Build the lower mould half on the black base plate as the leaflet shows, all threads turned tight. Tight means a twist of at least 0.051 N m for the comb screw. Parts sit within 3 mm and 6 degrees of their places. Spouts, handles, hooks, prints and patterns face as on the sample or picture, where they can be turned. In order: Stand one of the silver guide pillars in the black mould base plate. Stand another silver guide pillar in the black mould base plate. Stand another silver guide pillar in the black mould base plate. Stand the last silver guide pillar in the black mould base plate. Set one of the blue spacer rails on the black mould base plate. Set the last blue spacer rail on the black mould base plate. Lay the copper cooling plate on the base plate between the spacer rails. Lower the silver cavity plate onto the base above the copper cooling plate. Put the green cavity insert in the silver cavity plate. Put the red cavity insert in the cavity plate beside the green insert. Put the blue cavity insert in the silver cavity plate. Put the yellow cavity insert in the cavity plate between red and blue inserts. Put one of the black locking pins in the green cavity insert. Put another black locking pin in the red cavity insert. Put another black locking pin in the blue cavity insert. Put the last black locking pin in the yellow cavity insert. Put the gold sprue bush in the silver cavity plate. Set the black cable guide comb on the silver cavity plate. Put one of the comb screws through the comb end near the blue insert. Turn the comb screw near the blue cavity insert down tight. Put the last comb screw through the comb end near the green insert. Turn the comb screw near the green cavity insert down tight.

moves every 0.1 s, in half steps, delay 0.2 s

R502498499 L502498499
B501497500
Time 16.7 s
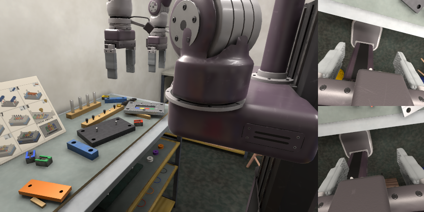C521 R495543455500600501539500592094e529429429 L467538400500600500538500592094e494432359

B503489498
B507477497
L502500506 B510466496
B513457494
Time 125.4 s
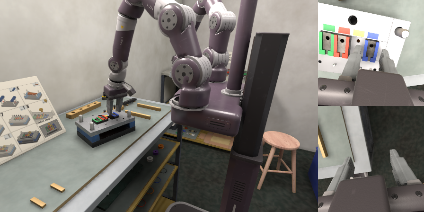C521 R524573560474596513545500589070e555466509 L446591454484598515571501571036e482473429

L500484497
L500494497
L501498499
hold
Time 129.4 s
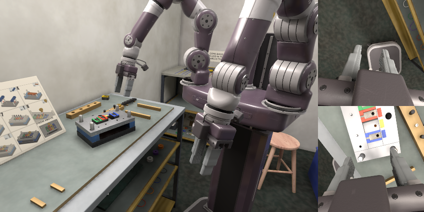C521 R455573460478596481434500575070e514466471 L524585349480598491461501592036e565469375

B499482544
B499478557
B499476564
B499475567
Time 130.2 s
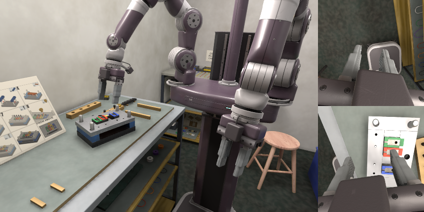C521 R444573434485596475415500552070e499466462 L544585348484598485435501576036e574469384

B500493519
hold
hold
hold
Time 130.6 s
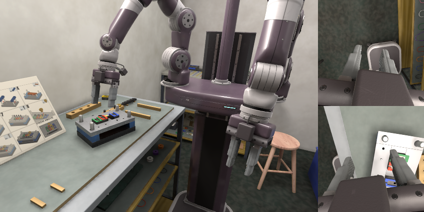C521 R443573425487596474410500544070e493466457 L549585349485598484428501570036e577469388

hold
hold
E492500
E471500
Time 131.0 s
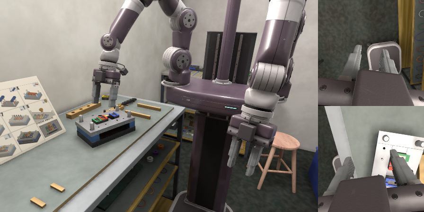C521 R443573425487596474410500544070e493466457 L550585348485598484429501570036e577469388

E439500
E405500
E379500
E366500
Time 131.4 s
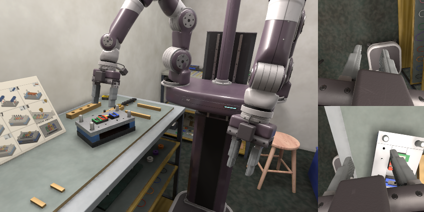C521 R443573425487596474410500544070e493466457 L550585348485598484429501570036e577469388

E367500
E382500
E409500
E445500
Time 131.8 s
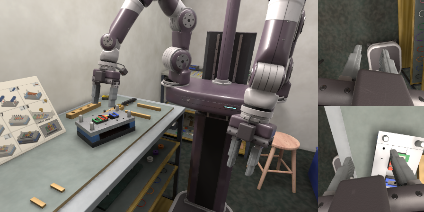C521 R443573425487596474410500544070e493466457 L550585348485598484429501570036e577469388

hold
hold
hold
hold
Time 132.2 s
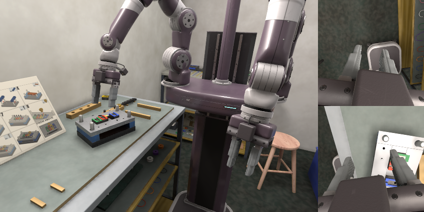C521 R443573425487596474410500544070e493466457 L550585348485598484429501570036e577469388

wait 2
R496502521500512500500
R488508545500526500500e490494510 Le500500502
R479514575502542500500
R471518599502556500500
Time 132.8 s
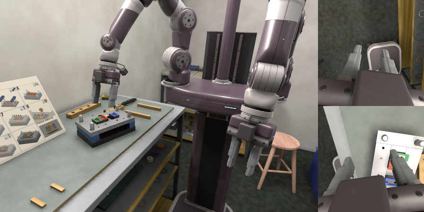C521 R442573427486596474412500548070e493466458 L550585348485598484429501570036e577469388

R467522612502562500500
R469524618504566497500
R467526620504568497500
R467526620504568499500
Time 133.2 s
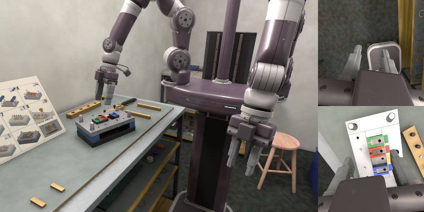C521 R437577446478596481436501577070e490466463 L550585348485598484429501570036e577469388

R469524621504568499500
R471524621504568497500
R471526621502568498500
R471526621504568499500
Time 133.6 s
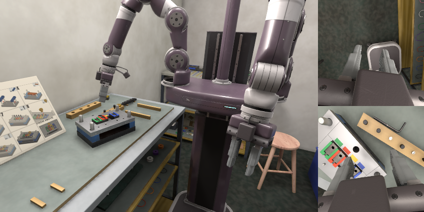C521 R429583472474596494482501598070e481468471 L550585349485598484429501570036e577469388

R473524621504568499500
R473524621502568500500
R473522621502568498500
R473520621502568500500
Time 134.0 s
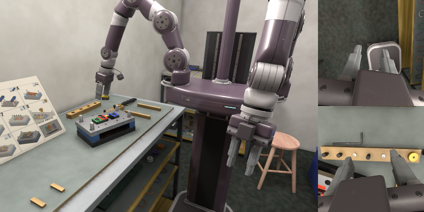C521 R423588497476597507532501595070e470473482 L549585349485598484429501570036e577469388

R473522619502568500500
R472522617502568500500
R472522617502568500500
R472522615502566500500
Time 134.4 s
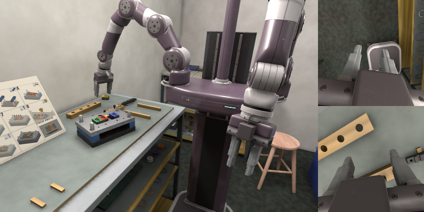C521 R417594523484597516574501567070e464483493 L550585349485598484429501570036e577469388

R473520611502564500500
R476518602502560500500
R482514579500546500500
R489508551500532502500
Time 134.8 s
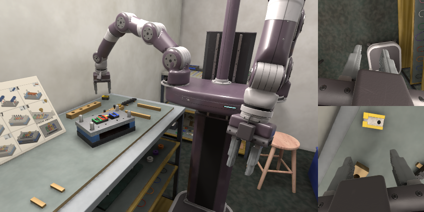C521 R411599548495598521597500523070e458499505 L549584349485598484429501570036e577469388

R494502525502516502500
hold
hold
hold
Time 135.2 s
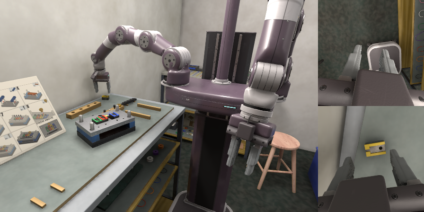C521 R408602560501598521600500498070e455511511 L550584349485598484429501570036e577469388

hold
hold
R504498497
hold
hold
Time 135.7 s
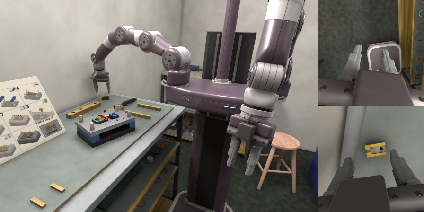C521 R408602560501598522600500498070e455511511 L550584349485598484429501570036e577469388

hold
R511518504500502500500
R518538511502504500486
R514542512
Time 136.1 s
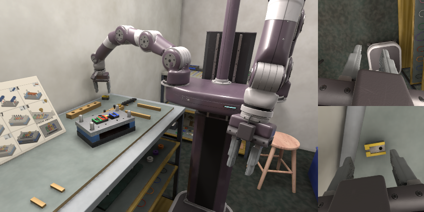C521 R408602560501598522600500498070e455511511 L550584349485598484429501570036e577469388

R507536507
R505518503500500502500
R504504499
hold
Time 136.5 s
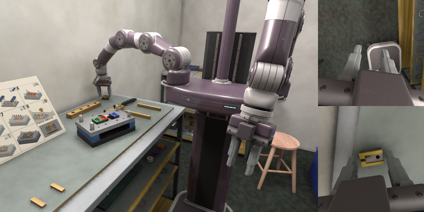C521 R410611562501598522600499496056e455516513 L550584349485598484429501570036e577469388

R502496498500500500479
R502498500
hold
hold
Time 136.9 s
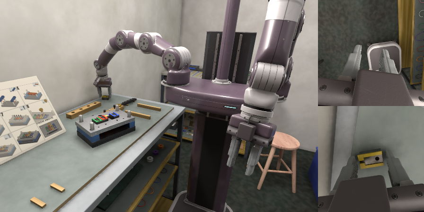C521 R410611562501597522600500496056e455516513 L550584349485598484429501570036e577469388

hold
hold
R502476500
R502450500
R503420493500496500500
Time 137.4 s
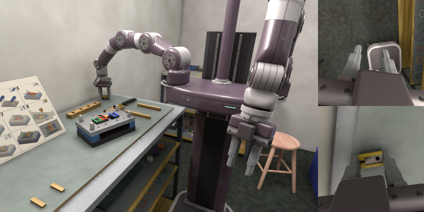C521 R411611562501598522600500496044e455516513 L550585349485598484429501570036e577469388

R507406481500488500500
R515422448500470500500
R523452416500448500500
R530476395500434498500
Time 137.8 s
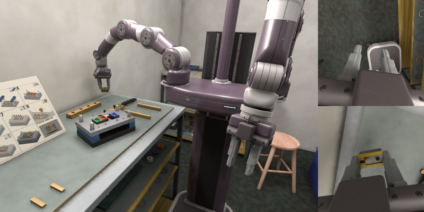C521 R411595559499597523600501503044e458504511 L550584349485598484429501570036e577469388

R533488382498428498500
R535492378498424498500
R535494378498424498500
R534494376498424498500
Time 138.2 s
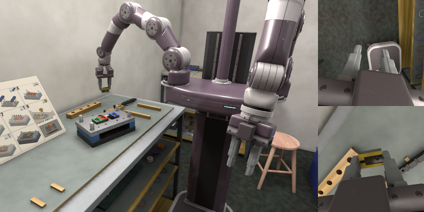C521 R417590536488597520586500551044e464486500 L550585349485598484429501570036e577469388

R536492375498422500500
R536494375498422500500
R536494374498424498500
R536492374498422498500
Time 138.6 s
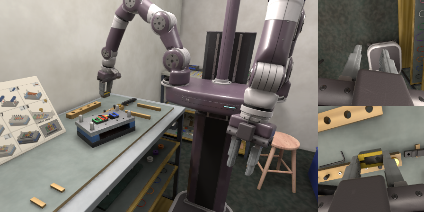C521 R424589509480597510543500590044e470476488 L550585349485598484429501570036e577469388

R538492375498422500500
R538492375498422500500
R538492375498424500500
R539492379496426499500
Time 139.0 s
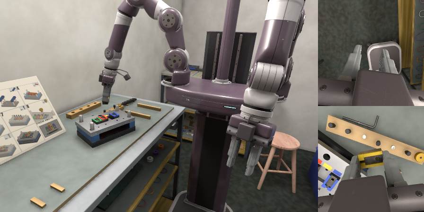C521 R432588481478598498487499599044e476471476 L549585349485598484429501570036e577469388

R536492388496430499500
R529494413498444500500
R520494442498462500500
R511496472498480500500
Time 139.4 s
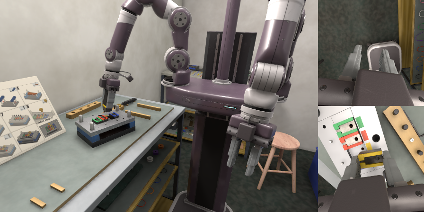C521 R439587456483598487439499579044e483471466 L550585348485598484429501570036e577469388

R504496491498494500500
hold
hold
R504508501
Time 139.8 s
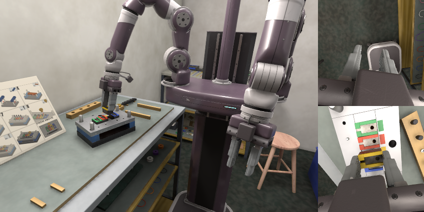C521 R441587451484598485429500571044e485471463 L550585349485598484429501570036e577469388

R506518501502502498500
R504522501
R502522502
R502524502
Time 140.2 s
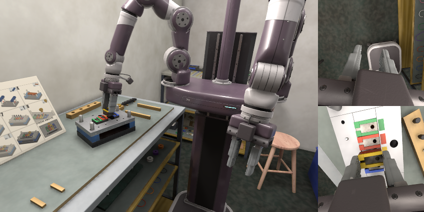C521 R441590451485598485430500571044e483472463 L550585349485598484429501570036e577469388

R502528502
R502526502
R502522502500500502500
R502518502
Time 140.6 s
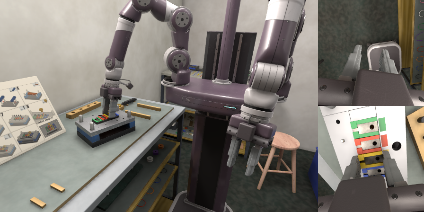C521 R441596451485598485430500571044e480477462 L550585349485598484429501570036e577469388

hold
hold
R502506502
R502500502500500498510
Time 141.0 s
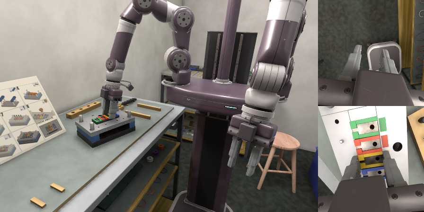C521 R441597451484598485430500571044e480479462 L550585348485598484429501570036e577469388

R502500502500500498508
hold
hold
hold
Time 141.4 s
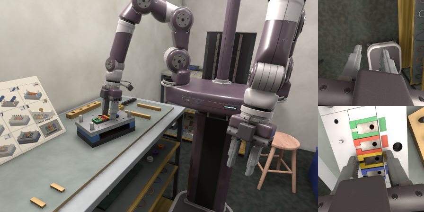C521 R441597451485598485430500571052e480478462 L549585349485598484429501570036e577469388

hold
hold
R500480502
R494464503502502500500
R475464511504512497500e473466497 Le500500502
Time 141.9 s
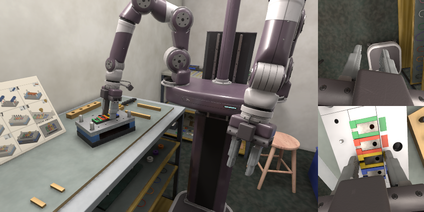C521 R441597451485598485430500571052e480478462 L550585349485598484429501570036e577469388

R451474519507520493500
R424486528510530488500
R404498534511538484486
R405514536512538486500
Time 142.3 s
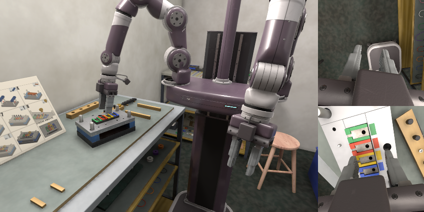C521 R435590453487598489436500577052e475472462 L550585349485598484429501570036e577469388

R419528533510534488500
R443530523506526491500
R466526512503516495500
R485512505502506500500
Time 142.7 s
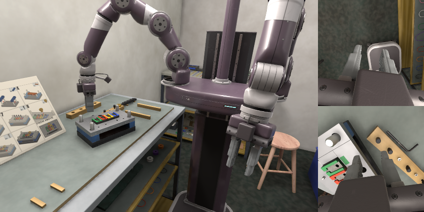C521 R415593460497600498458500591038e459480463 L549585349485598484429501570036e577469388

hold
hold
hold
hold
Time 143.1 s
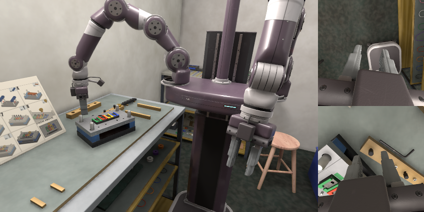C521 R410597462500600500465500594038e455486463 L549585349485598484429501570036e577469388

hold
R507520503
R511542504500502500486
R509544503
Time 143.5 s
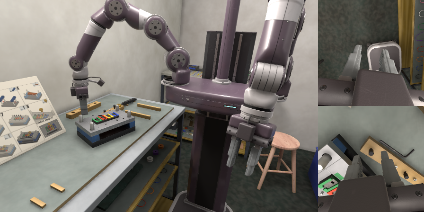C521 R410598462499600500465499594038e455486463 L549585349485598484429501570036e577469388

R506534501
R506520501
hold
hold
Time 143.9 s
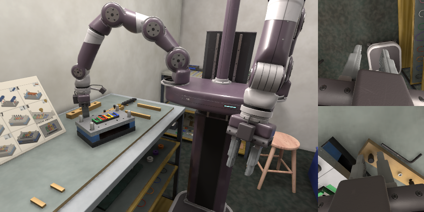C521 R412607462500600500465500594024e451491463 L549585349485598484429501570036e577469388

R502496502500500500483
hold
hold
hold
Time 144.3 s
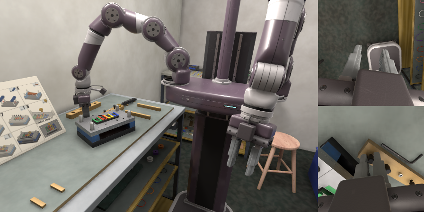C521 R412607462500600500465500594011e451492463 L550585349485598484429501570036e577469388

hold
R502498500500500502496
hold
hold
hold
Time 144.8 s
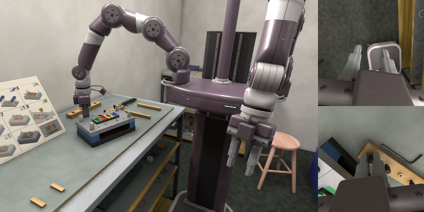C521 R412607462499600501465499594010e451492463 L550585349485598484429501570036e577469388

hold
hold
R504498501
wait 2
R502498502
hold
R502494502
R502478502
R502456502
R502430502
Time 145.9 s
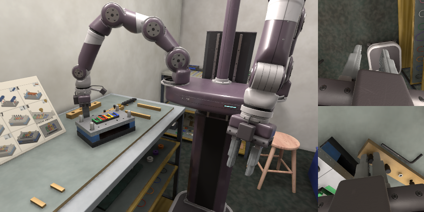C521 R412607462499600501465499594010e451491463 L549585349485598484429501570036e577469388

R506414497
R523416480500498498500
R541426458
R562452436500496498500
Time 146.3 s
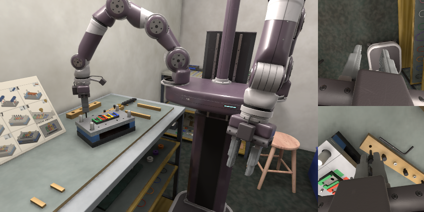C521 R412593462499600501466499594010e458482463 L549585349485598484429501570036e577469388

R572478424
R562496436498496498500
R543506458
R525506479
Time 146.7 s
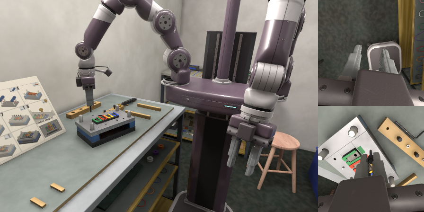C521 R424583449499600501464499593010e469472457 L550585348485598484429501570036e577469388

R509502494
hold
hold
R502506498502500500500
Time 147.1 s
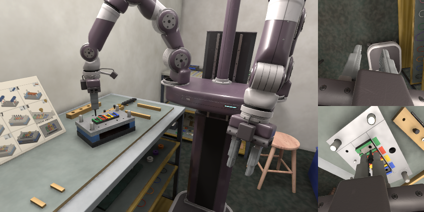C521 R429584443500600500462500593010e471472454 L549585349485598484429501570036e577469388

R502516498
R502520500
R502518502500500500500
R502520502
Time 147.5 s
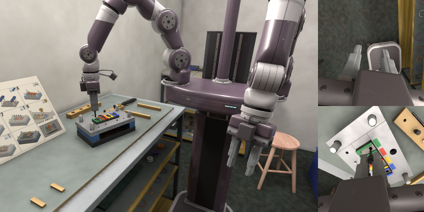C521 R429586443500600501462499593010e469473453 L550585348485598484429501570036e577469388

R502526502
R502528502
R502528502
R502526502
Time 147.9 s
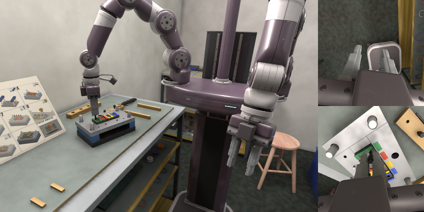C521 R429591443501600501462500593010e466476452 L550585349485598484429501570036e577469388

R502522502
R502514502
hold
hold
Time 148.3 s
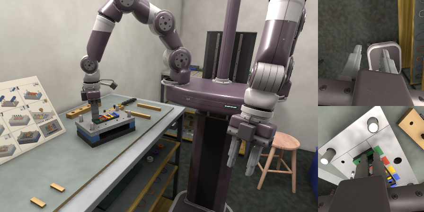C521 R429595443500600501462499593010e464479452 L550585348485598484429501570036e577469388

R502506502
R502500502500500498510
R502498502
R502498502500500500500
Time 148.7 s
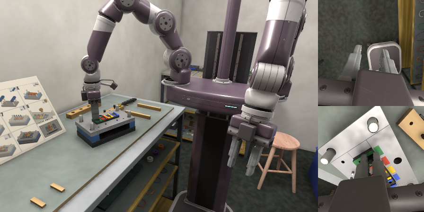C521 R429595443500600501462499593010e464479452 L550585349485598484429501570036e577469388

hold
hold
hold
hold
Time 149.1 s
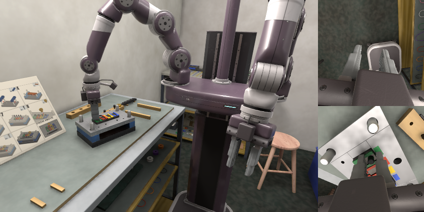C521 R429595443501600501462500593020e464479452 L549585348485598484429501570036e577469388

R500482502
R499466506
R492464526500504500500
R481470550500506500500
